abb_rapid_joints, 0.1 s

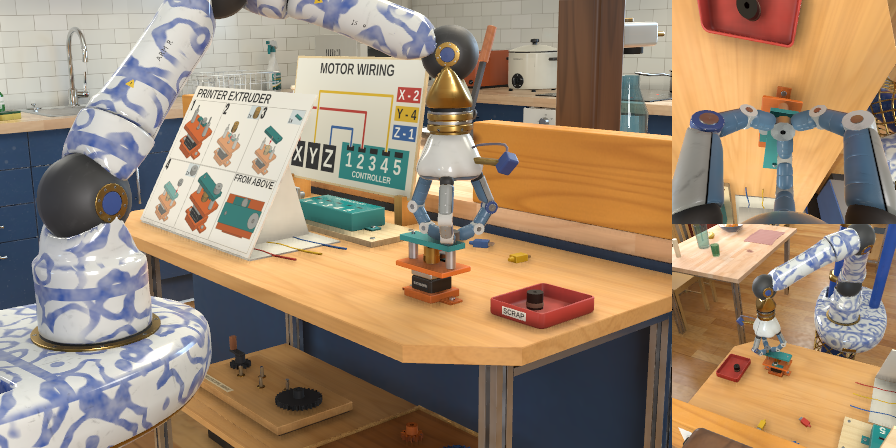R joints -5 36 -56 95 32 66 151, 448 -270 87, 0 0 -100, -86 51 0, 19, tips 0 -18 132, 15 8 132, -14 9 132. Torso joints 478. Base. Camera -508 -945 375, 72 66 -22, 67 -74 -3
MoveAbsJ [-4.6,35.9,-56.2,95.3,32.2,66.3,150.9], vmax, fine, tool0;
g_MoveTo 18.9;
Set_thumb [0.0,-18.2,131.7];
Set_index [14.8,8.4,132.0];
Set_middle [-14.2,9.5,132.0];
Set_torso [478.1];
Set_base [0.0,0.0,0.0];

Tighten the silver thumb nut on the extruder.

MoveAbsJ [-4.5,35.7,-56.0,95.3,31.9,66.3,150.0], vmax, fine, tool0;
g_MoveTo 4.2;
Set_thumb [0.0,-15.2,129.7];
Set_index [11.8,6.4,130.0];
Set_middle [-12.2,6.5,130.0];
Set_base [0.1,-0.2,0.0];
